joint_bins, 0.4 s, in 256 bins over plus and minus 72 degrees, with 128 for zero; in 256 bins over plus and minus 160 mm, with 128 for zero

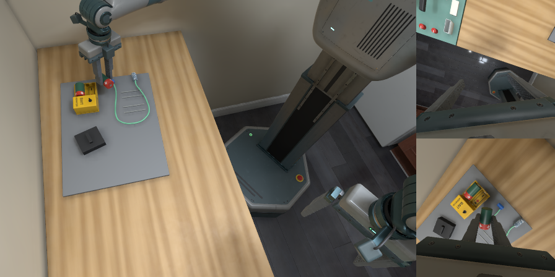R joints 22 54 -14 88 54 -90 88, 576 -574 961, 16 -2 -99, -98 -15 -15, 32. L joints 78 51 -71 120 87 -101 68, 520 258 1168, 0 0 -100, 0 -100 0, 128. Torso joints 901. Base. Camera 820 85 1739, -40 -27 -88, -71 70 11

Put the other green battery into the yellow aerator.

133 120 133 116 111 132 169 1 128 128 128 128 128 128 128 255 127 128 128 128
